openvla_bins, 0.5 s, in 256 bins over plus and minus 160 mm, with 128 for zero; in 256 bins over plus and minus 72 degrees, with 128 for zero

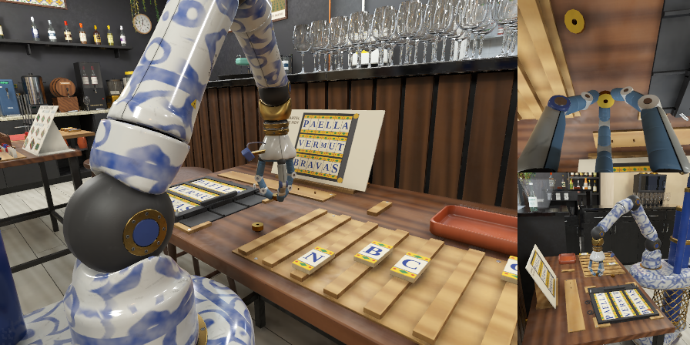R 50 53 788, 5 97 25, -18 -24 95, 19, tips 0 -16 146, 18 10 147, -13 9 146. Base. Camera 291, -4 -97 -25

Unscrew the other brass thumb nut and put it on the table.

137 154 112 130 163 137 7 128 128 128 128 128 128 128 128 128 128 128 128
